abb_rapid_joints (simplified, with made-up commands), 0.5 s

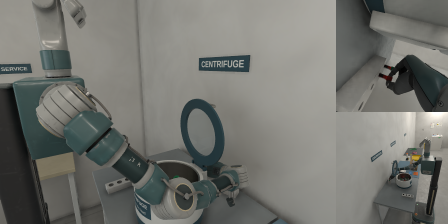R joints 38 21 -33 53 104 -63 -161, 655 -42 86, 71 52 -47, -59 81 -1, 4, tips 15 32 124, 16 58 126, 7 44 64, -10 42 57, -22 41 51. Torso joints 783. Base. Camera 59 -653 605, 46 85 -25, 87 -48 -3
MoveAbsJ [37.7,20.6,-33.1,53.5,104.2,-63.3,-161.4], v10, fine, tool0;
g_MoveTo 3.5;
Set_thumb [15.3,32.4,123.9];
Set_index [15.7,57.8,125.9];
Set_middle [6.6,44.2,63.6];
Set_ring [-10.3,41.7,56.8];
Set_little [-21.6,41.0,51.5];
Set_torso [782.6];
Set_base [0.0,0.0,0.0];

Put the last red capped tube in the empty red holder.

MoveAbsJ [38.1,22.6,-33.1,59.1,103.1,-63.3,-155.9], v60, fine, tool0;
g_MoveTo 0.0;
Set_thumb [16.1,46.2,119.5];
Set_index [18.7,42.7,119.9];
Set_middle [6.6,44.6,63.0];
Set_ring [-10.2,42.6,55.8];
Set_little [-21.6,42.0,50.5];
